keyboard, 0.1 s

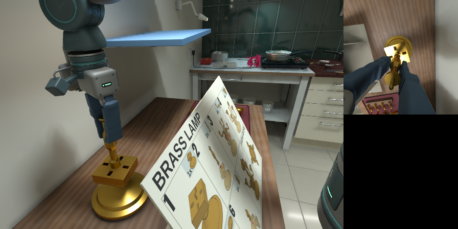R -161 217 356, -1 100 1, -69 -1 73, 26. Base. Camera 412, -2 45 89, 100 5 0

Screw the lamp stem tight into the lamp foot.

> d1 f3 x26
